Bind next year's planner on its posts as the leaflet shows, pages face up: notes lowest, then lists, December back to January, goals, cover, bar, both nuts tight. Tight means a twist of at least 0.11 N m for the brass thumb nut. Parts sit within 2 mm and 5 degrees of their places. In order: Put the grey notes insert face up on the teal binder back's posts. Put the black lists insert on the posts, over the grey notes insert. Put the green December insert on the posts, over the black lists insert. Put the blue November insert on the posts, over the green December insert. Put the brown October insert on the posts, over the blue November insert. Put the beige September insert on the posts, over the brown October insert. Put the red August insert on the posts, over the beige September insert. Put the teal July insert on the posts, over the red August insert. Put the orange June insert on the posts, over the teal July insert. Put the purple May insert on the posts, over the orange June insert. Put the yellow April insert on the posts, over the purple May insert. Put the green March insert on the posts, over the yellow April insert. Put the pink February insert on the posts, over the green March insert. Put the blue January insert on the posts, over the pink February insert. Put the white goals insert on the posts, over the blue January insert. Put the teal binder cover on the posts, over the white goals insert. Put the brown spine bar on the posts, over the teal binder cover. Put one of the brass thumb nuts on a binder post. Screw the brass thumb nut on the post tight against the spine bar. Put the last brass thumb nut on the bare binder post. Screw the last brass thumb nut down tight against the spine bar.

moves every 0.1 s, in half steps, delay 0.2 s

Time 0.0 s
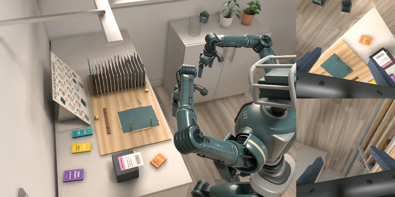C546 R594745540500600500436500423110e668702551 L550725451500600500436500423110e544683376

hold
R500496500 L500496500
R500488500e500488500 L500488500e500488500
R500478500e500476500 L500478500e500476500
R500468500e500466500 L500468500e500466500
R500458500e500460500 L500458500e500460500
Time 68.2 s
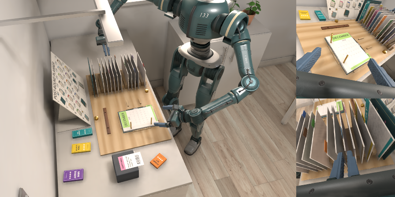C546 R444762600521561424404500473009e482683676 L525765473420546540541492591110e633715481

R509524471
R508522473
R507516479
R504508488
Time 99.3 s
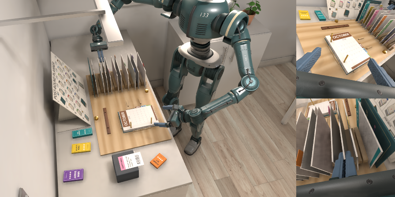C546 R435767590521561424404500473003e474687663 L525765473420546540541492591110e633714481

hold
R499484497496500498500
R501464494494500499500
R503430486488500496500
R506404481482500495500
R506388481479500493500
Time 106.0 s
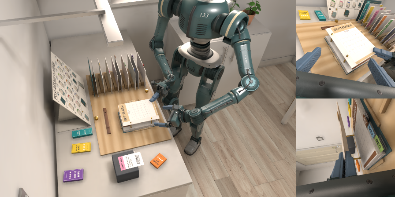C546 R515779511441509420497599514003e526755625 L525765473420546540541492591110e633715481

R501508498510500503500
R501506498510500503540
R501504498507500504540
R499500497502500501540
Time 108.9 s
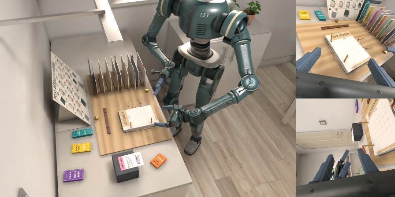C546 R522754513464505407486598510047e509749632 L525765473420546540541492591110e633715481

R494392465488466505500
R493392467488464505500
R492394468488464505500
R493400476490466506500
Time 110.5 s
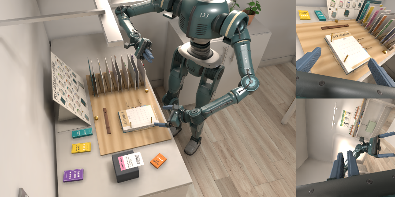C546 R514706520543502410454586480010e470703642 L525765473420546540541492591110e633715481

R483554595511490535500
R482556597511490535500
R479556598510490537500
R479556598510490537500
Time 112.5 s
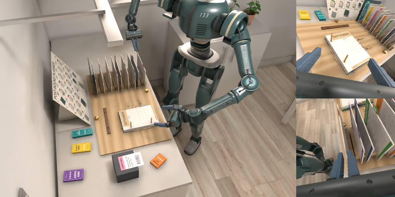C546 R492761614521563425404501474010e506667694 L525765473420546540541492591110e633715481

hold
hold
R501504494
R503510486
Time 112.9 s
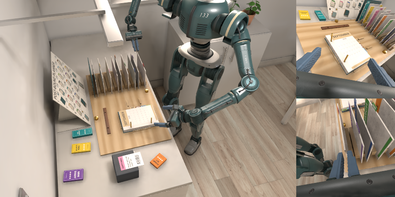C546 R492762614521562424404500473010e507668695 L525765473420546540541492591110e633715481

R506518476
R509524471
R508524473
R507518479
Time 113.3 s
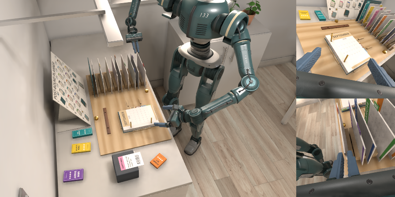C546 R493765610521562424404500473010e503671693 L525765473420546540541492591110e633715481

R504508488
R502502496
hold
R500500500500498500490
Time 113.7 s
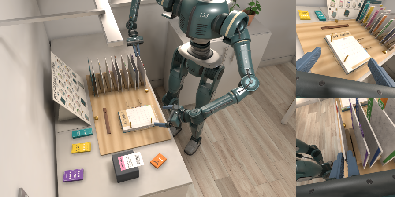C546 R494767607521562424404500473010e500673691 L525765473420546540541492591110e633715481

R500500500
hold
hold
hold
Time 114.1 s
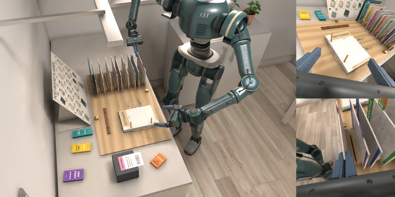C546 R494767607522562425404500473003e500673691 L525765473420546540541492591110e633715481

hold
R499486502498500499500
R499466502496500498500
R499434502490500497500
R498406504486502497500
R500390504484500496500
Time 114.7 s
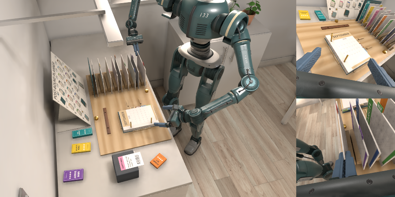C546 R494763607522561424404500473003e504670693 L525765473420546540541492591110e633715481

R500384504482500495500
R498384504481500494500
R497384501481500494500
R495390493481500492500
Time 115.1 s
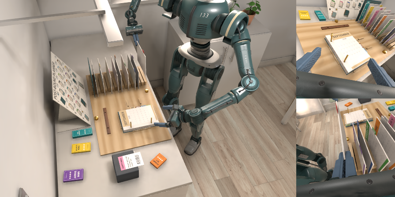C546 R494740609523551417404500473003e518660698 L525765473420546540541492591110e633715481

R493402480484502491500
R488420459486504488500
R485438440488506484500
R479456416489508483500
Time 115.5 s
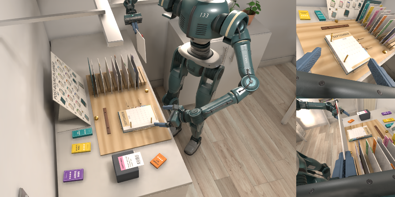C546 R493718606525540412404502474003e525657699 L525765473420546540541492591110e633715481

R475470403491510479500
R474478393492510477500
R473482390494512478500
R471484389494512478500
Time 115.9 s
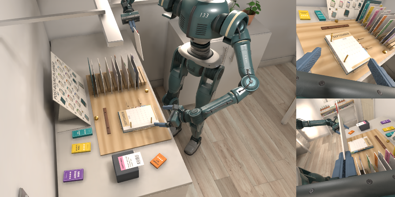C546 R488710588525531408403514478003e510663695 L525765473420546540541492591110e633715481

R471484389494510478500
R471484389493510476500
R471482389494512477500
R471482389494512478500
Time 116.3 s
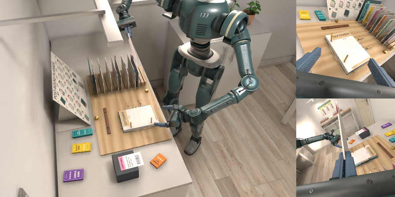C546 R483706565523523406406529484003e490673684 L525765473420546540541492591110e633715481

R471482389494512478500
R471484389492512477500
R470484391492512477500
R476490396494512478500
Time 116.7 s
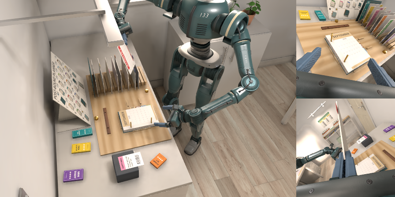C546 R477702542519516403411544490003e476686667 L525765473420546540541492591110e633715481

R483496405494512478500
R489504415494514477500
R495514425494514477500
R503524436494516478500
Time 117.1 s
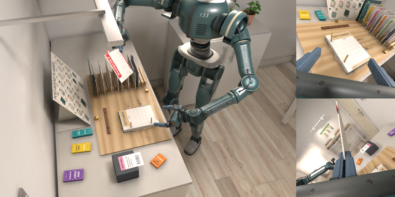C546 R473701519512508401420560495003e469692649 L525765473420546540541492591110e633715481

R512532445493518476500
R518540458493520476500e510566456
R525548466494520477500
R533558477494520477500
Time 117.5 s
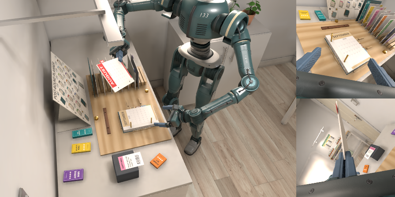C546 R475706508503503400430572500003e468701637 L525765473420546540541492591110e633715481

R542564486493522476500
R548576499493524476500
R555580507493524476500
R559586513493526476500
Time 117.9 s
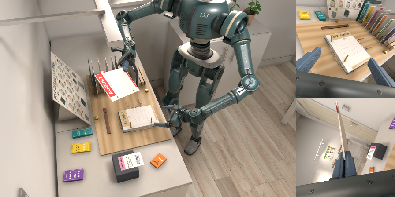C546 R482719504487500401445583507003e476720632 L525765473420546540541492591110e633715481

R559588516494526474500e582592496
R561590517494526474500e588582497
R561590517493524476500e593574496
R561592517493524476500e598566496
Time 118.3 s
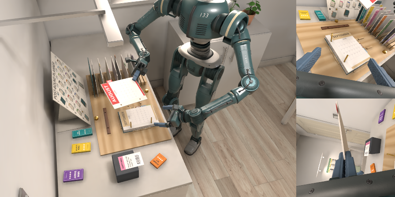C546 R494737507468500405463592512003e493739631 L525765473420546540541492591110e633715481

R561592517494526474500e597556493
R561590517494526474500
R558588515494522477500
R544578508496516482500
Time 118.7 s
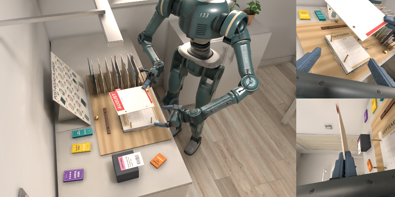C546 R507756510451503413484598513003e514751630 L525765473420546540541492591110e633715481

R530566500497512489500
R512548495498506495500
R504534493
R498516495
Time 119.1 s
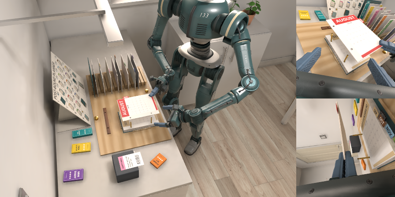C546 R515772512441506419497599510003e524755626 L525765473420546540541492591110e633715481

hold
hold
hold
hold
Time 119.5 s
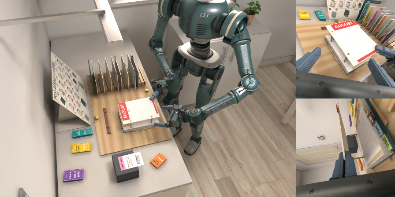C546 R515775511442507419497599511003e525755626 L525765473420546540541492591110e633715481

R500500500
R500504500
R500508500
R500510500500502500500
R500510500
R500510500
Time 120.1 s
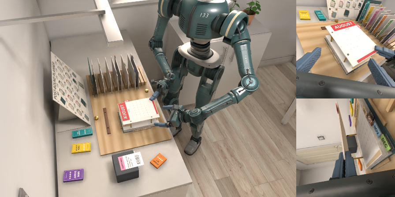C546 R515776511441507419497599511003e525755625 L525765473420546540541492591110e633715481

R500512500
R500510500
hold
hold
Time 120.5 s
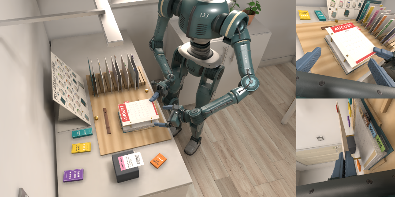C546 R515779511441507420497599511003e525755625 L525765473420546540541492591110e633715481

hold
R501502498504500502500
R501504498507498504500
R501506498510498503500
R500508496512500504500
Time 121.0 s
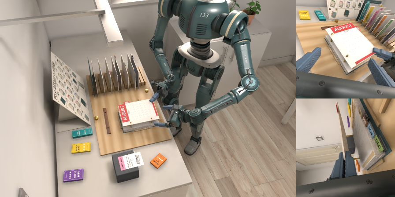C546 R515779511441509420496599514003e525755624 L525765473420546540541492591110e633715481

R502508496512500504500
R502508496510500503540
R499506497506500501540
R499502497503500499540
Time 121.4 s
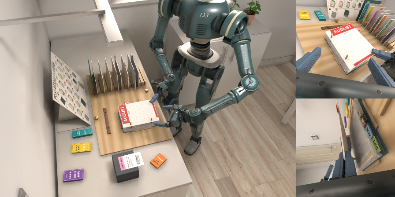C546 R515781510441514421494598521004e526755624 L525765473420546540541492591110e633715481

R500500500500500500540
R500498500500500500537
hold
hold
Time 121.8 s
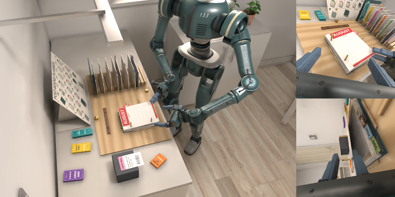C546 R515781510441515421494597523040e526755624 L525765473420546540541492591110e633715481

hold
hold
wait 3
Re487496495
Re473494490
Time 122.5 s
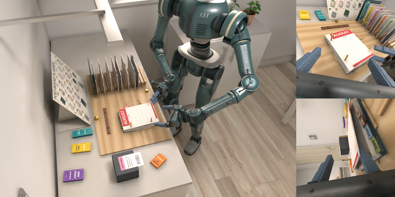C546 R515781510441515421494597523059e526755624 L525765473420546540541492591110e633715481

Re468492487
R503500506
R515496522
R531492539
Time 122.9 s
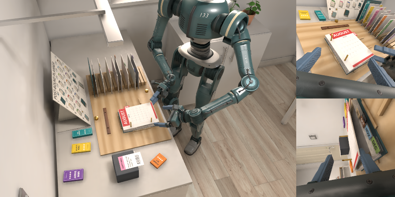C546 R515781510441515421494597523059e521754622 L525765473420546540541492591110e633715481

R541490554
R537486549499498502500
R520476522499492502500
R500458491498486504500
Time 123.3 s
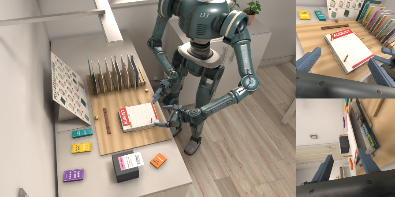C546 R522779519441515421494597523059e523755631 L525765473420546540541492591110e633715481

R489432469497476505500
R486410458497466505460
R485398456497462505460e417466494
R487396457496460507460e410458486
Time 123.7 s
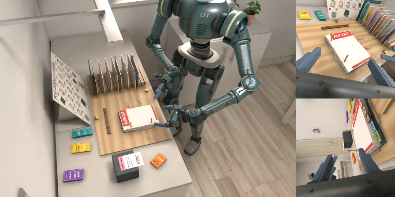C546 R522768517452512413488597520059e514752632 L525765473420546540541492591110e633715481

R487394457494460506464e407448479
R486396458494460506500
R484398462496462507500
R483406468498462508500
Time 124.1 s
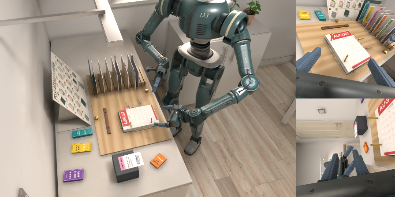C546 R519744506481507402478597511019e495741628 L525765473420546540541492591110e633715481

R479414475500464509500
R474426486501466512500
R467440498501468514500
R459452508503472515500
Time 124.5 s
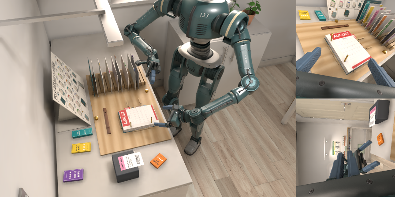C546 R515727501504506400471595505010e478723624 L525765473420546540541492591110e633715481

R455462516502474517500
R451474528503476520500
R445488539505478521500
R440498547506480523500
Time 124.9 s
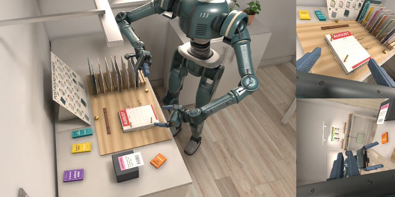C546 R507717504523509403459591499010e469704629 L525765473420546540541492591110e633715481

R436510556506482526500
R431522565505486528500
R424532573507488529500
R423538579506488531500
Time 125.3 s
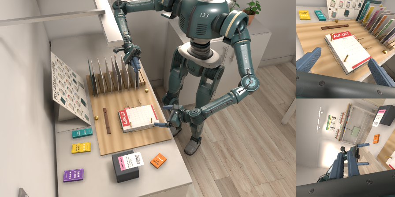C546 R494718514534518408444582495010e467692640 L525765473420546540541492591110e633715481

R421538578506488531500
R421540578508488532500
R421538578508488532500
R421538580506488531500
